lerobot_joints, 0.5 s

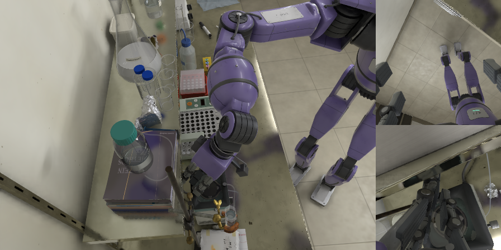R joints 115 62 -81 80 -111 80 -51, 780 -238 1069, 44 -27 -86, -90 -19 -40, 8. L joints 155 72 -90 101 128 -102 64, 475 110 1303, 0 0 -100, 0 -100 0, 128. Torso joints 436. Camera 961 13 1787, -36 -45 -82, -67 74 -11
{"right_j1.pos": 115.0, "right_j2.pos": 62.2, "right_j3.pos": -81.4, "right_j4.pos": 80.2, "right_j5.pos": -110.6, "right_j6.pos": 80.1, "right_j7.pos": -50.8, "right_grip.pos": 6, "left_j1.pos": 154.9, "left_j2.pos": 71.8, "left_j3.pos": -90.1, "left_j4.pos": 100.8, "left_j5.pos": 128.5, "left_j6.pos": -102.3, "left_j7.pos": 63.6, "left_grip.pos": 100, "t1.pos": 436.3}

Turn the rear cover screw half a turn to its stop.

{"right_j1.pos": 115.9, "right_j2.pos": 57.1, "right_j3.pos": -81.5, "right_j4.pos": 74.0, "right_j5.pos": -110.7, "right_j6.pos": 87.7, "right_j7.pos": -34.9, "right_grip.pos": 5, "left_j1.pos": 154.9, "left_j2.pos": 71.7, "left_j3.pos": -90.1, "left_j4.pos": 100.7, "left_j5.pos": 128.5, "left_j6.pos": -102.3, "left_j7.pos": 63.6, "left_grip.pos": 100, "t1.pos": 436.3}
